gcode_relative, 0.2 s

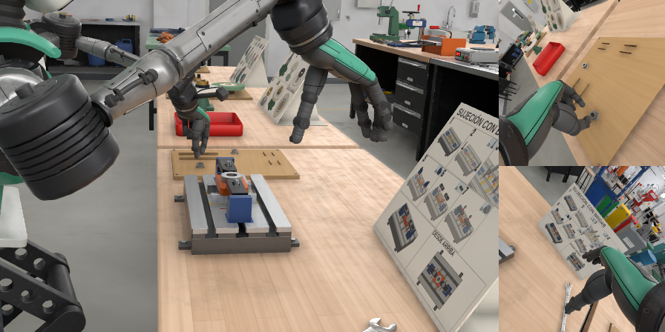R 468 -400 258, 0 1 -100, 100 0 0, 96, tips 15 -12 123, 21 106 124, 4 106 125, -13 107 122, -28 104 102. L 526 341 41, 0 0 -100, -62 -78 0, 11, tips 16 -28 123, 16 -65 124, 6 -44 74, -10 -40 66, -22 -39 59. Base. Camera 32 -1099 437, 39 88 -27, 92 -39 4

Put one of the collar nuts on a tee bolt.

T2 G91 G1 X0.0 Y0.0 Z0.0 A0.0 B0.0 C0.0 S15.9
T2 M100 (thumb) -1.1 3.3 1.2
T2 M100 (index) -1.1 -3.7 1.3
T2 M100 (little) -0.2 0.2 0.9
